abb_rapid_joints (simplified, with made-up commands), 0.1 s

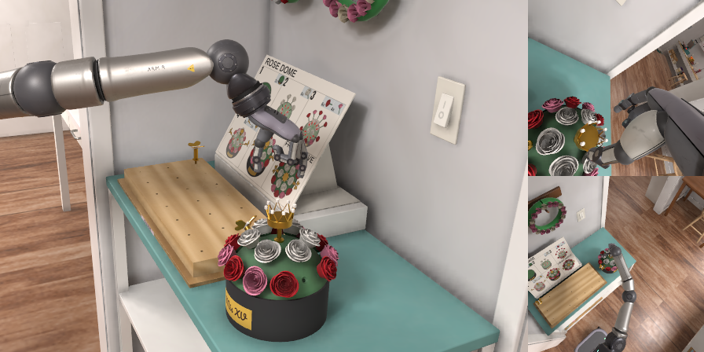R joints 124 61 56 45 -86 -65 18, 554 -556 1113, -3 2 -100, 81 -58 -4, 41, tips 13 3 104, 13 76 105, 5 37 62, -8 34 55. Torso joints 797. Base. Camera 90 -1396 1503, 42 82 -39, 89 -45 3
MoveAbsJ [123.7,60.6,56.3,45.2,-86.4,-65.2,17.9], v10, fine, tool0;
g_MoveTo 40.9;
Set_thumb [12.7,2.7,104.2];
Set_index [13.0,75.5,105.4];
Set_middle [5.1,36.8,62.4];
Set_ring [-8.5,33.8,55.1];
Set_torso [796.9];
Set_base [0.0,0.0,0.0];

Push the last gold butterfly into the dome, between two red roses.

g_MoveTo 53.9;
Set_thumb [12.7,-4.9,104.2];
Set_index [17.0,84.6,105.4];
Set_middle [4.1,50.8,90.6];
Set_ring [-8.5,33.8,55.2];
Set_base [0.1,0.1,0.0];
